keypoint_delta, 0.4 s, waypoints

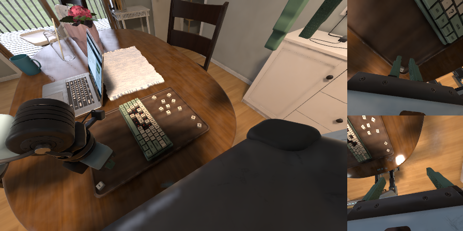R 238 86 267, 0 100 0, 88 0 48, 110. L -205 368 101, 0 100 0, 93 0 -36, 21. Base. Camera 432, 0 79 61, 100 0 0

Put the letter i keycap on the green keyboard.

R500500500500500500500500500 L484515452494500490503500507
